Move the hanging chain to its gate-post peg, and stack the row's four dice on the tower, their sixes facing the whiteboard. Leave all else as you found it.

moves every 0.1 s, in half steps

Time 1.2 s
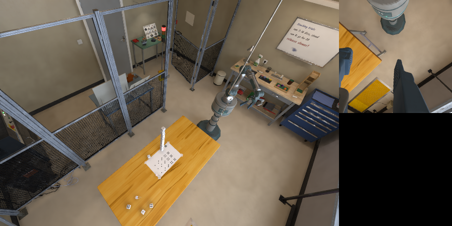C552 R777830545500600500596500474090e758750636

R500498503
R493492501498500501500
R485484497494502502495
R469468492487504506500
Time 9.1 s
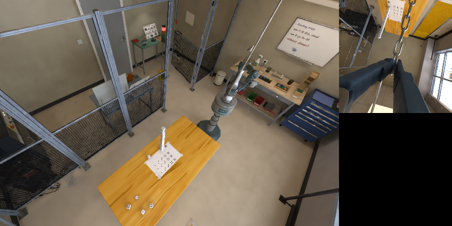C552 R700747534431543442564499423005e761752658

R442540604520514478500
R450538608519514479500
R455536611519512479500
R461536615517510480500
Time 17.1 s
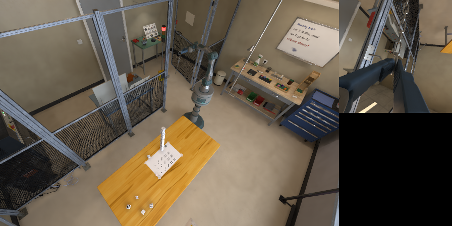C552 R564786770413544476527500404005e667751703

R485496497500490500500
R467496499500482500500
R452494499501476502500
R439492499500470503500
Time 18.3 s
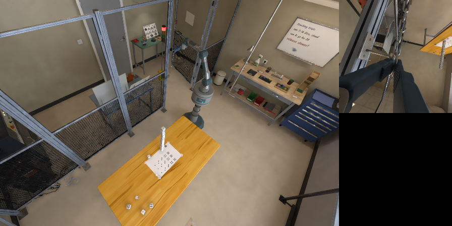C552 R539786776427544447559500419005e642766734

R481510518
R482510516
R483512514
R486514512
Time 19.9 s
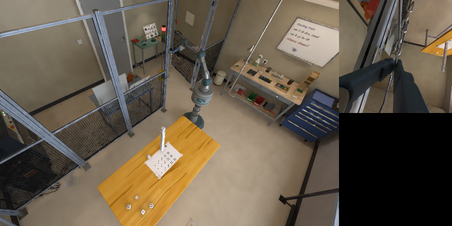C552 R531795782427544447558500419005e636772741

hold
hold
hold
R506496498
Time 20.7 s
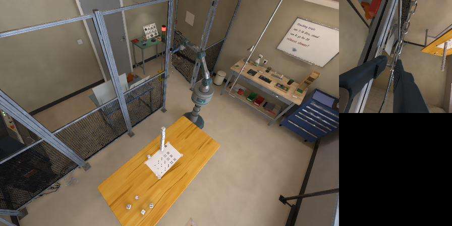C552 R535793784427544447558500419022e637772742

R554476502
R568476487
R580478471
R586482456502498499500
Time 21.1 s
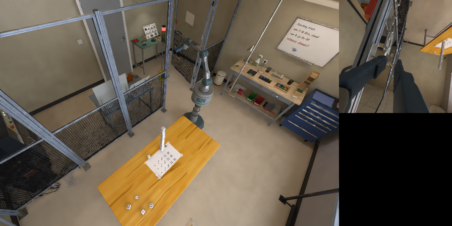C552 R549789782427543448558500419022e645766737

R585488446502496496500
R571502435502492493503
R552520425504486489500
R527540414506480485506
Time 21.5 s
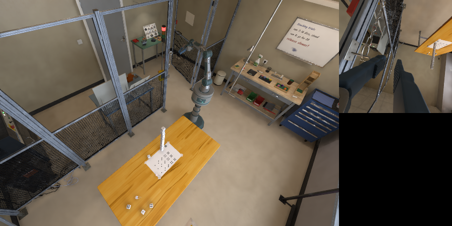C552 R562791769432548444563499422028e654758725

R508554407506474482500
R498562405506472479504
R494566406506472479500
R492566404507472481504
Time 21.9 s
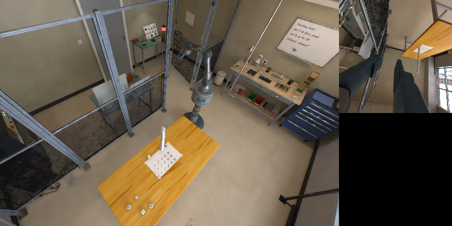C552 R561804750450558436575493435035e652757719

R491566406507470481500
R491564406507470481503
R489566407506470482500
R489566410506472482504
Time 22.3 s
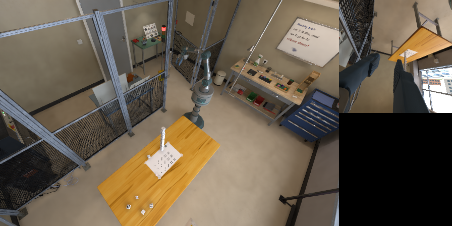C552 R559818732472566430586485451042e647757716

R489566410507472481500
R489564410509472482503
R489564410507472484500
R490564411507472484504
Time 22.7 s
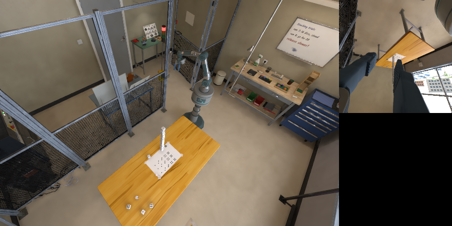C552 R556832714495572431591476468049e639759713

R492564413508472485500
R492564413508472485504
R492564413508472485500
R493562417508474485503
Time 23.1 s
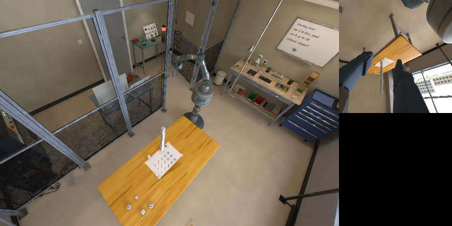C552 R554846696517575436593467485057e628763708

R495554426507478486500
R499542443505482490500
R500528463503488495500
R502514480502494496500
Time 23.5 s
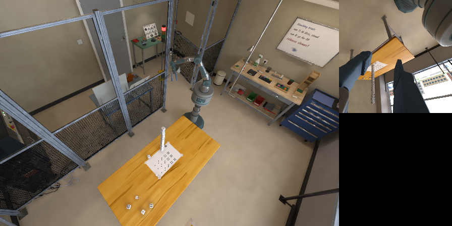C552 R553854685529576442592461494057e619767704

hold
hold
hold
hold
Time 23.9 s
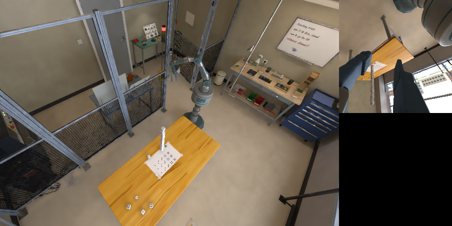C552 R553854685530576442591460494057e618768703

hold
R503498500
hold
R504498502
R504498505
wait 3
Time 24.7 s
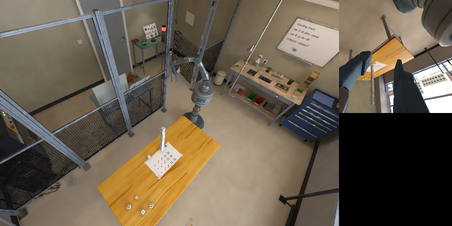C552 R553854685529576442591460494057e619768703

R502502493503498500500
R503508482504498499500
R501520465509498498500
R503528451513496497500
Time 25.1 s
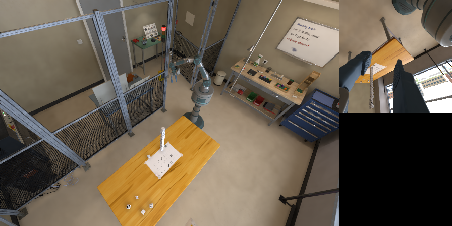C552 R553857681531578446591459494057e618768701

R503532442516494494500
R503530445516496494500
R502522459512498498500
R502514475507498499500
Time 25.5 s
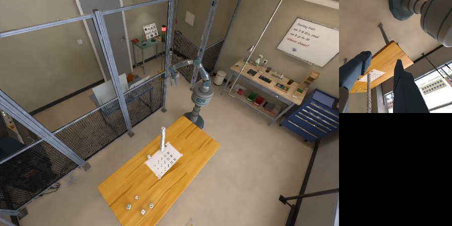C552 R553863670535582455590457492057e615769695

hold
R503500497
hold
hold
B500498501
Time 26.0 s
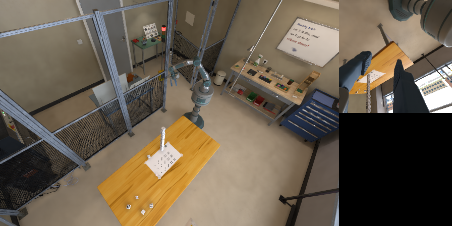C552 R553864669535582455590457492057e615769694

B500492503
B501483507
B502474510
B503466514
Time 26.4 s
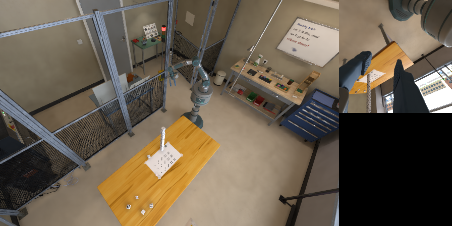C552 R547864669536582456590457494057e609770694

R501498502 B503458517
B504450520
B504444522
B505440524
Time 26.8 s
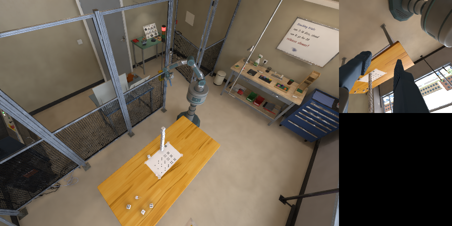C552 R530864665538582458590457499057e590770694

B505436526
B505433527
B505432527
B506433527
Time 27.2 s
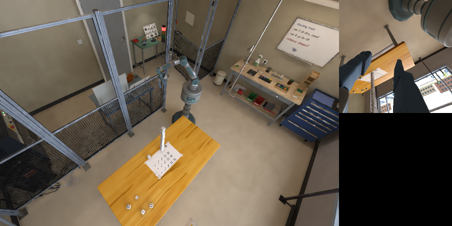C552 R506864659542582461590457505057e564769692

B506435526
B505438525
B504441523
B504446522
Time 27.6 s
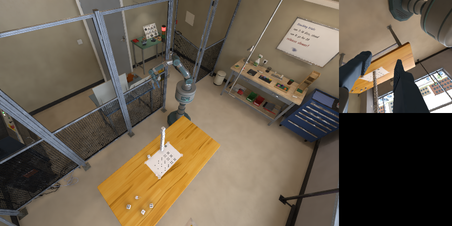C552 R484864651544582464590457512057e540769688

B504453519
B503461516
B502469512
B501478509
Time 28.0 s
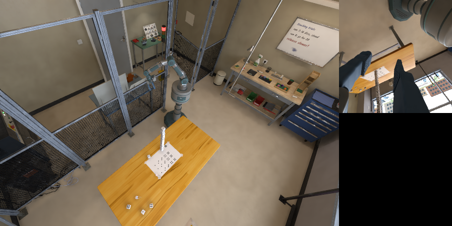C552 R470864644546582466589457516057e525769684

B501487505
B502493503
B508488506
B517477512
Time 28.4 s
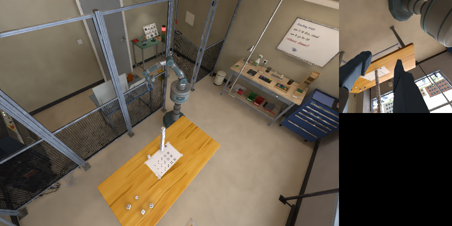C552 R468863642546582467589457517057e520769682

B526465517
B531458520
B532456521
B528461519
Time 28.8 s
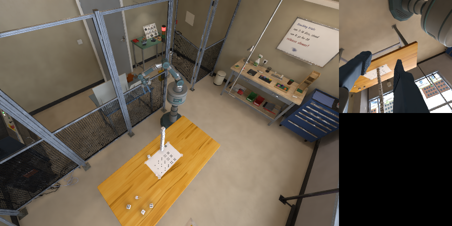C552 R454864624548582469587457522057e505770667

B520472514
B510486507
B505491504
B508485506
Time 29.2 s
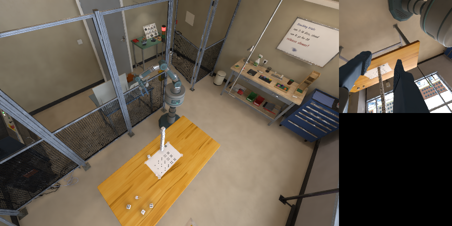C552 R449864615549582471587457525057e499769660

B514473512
B521461517
B526452521
B530446523
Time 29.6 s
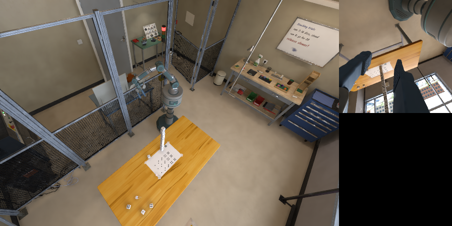C552 R438864601550582473586457528057e486770648

B531443525
B532442526
B531444525
B528449522
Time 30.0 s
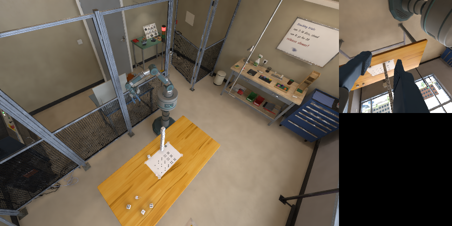C552 R423864578552582476584457534057e468769628

B523457519
B518467514
B511479509
B505490504
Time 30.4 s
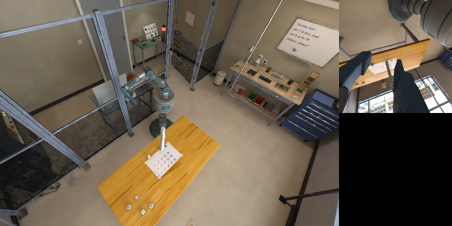C552 R415864563553582479582457538057e457769615

B505492504
B511485507
B518474512
B525465517
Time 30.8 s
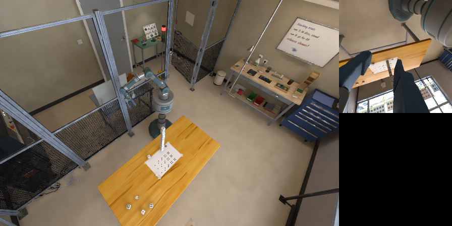C552 R412863557553582479581457539057e452770608

B532457521
B537451524
B539446525
B540445526
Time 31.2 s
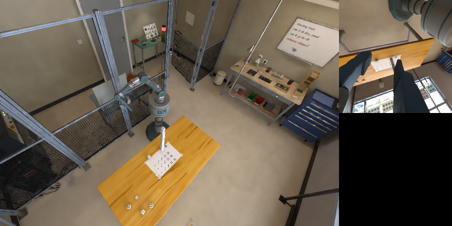C552 R403864531554582483579457544057e440770586

B540446526
B538449525
B534453522
B529460519
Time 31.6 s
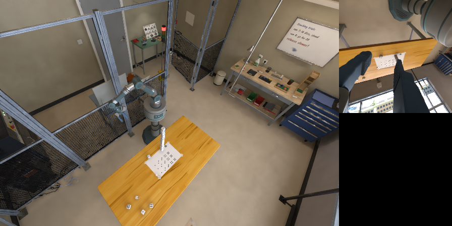C552 R395864503555582487575457550057e429769561

B522469514
B515480510
B507491505
B503495502
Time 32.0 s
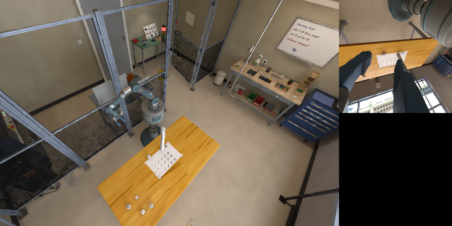C552 R393864491556582489574457552057e425769550

B502491503
B505483507
B509475510
B512468513
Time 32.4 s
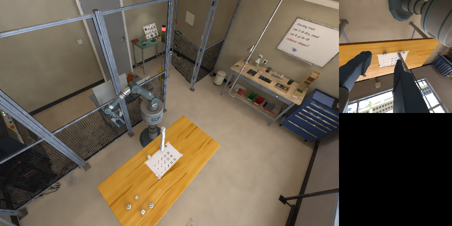C552 R390864486556582490573457553057e420770544

B514461516
B516455519
B519449521
B521444523
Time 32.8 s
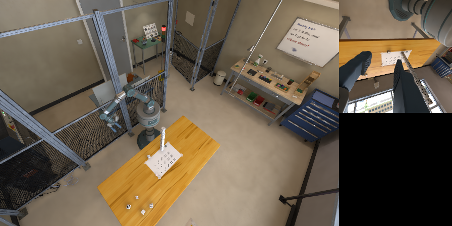C552 R382864468556582492570457557057e410770529

B522439525
B523436526
B525434527
B526432528
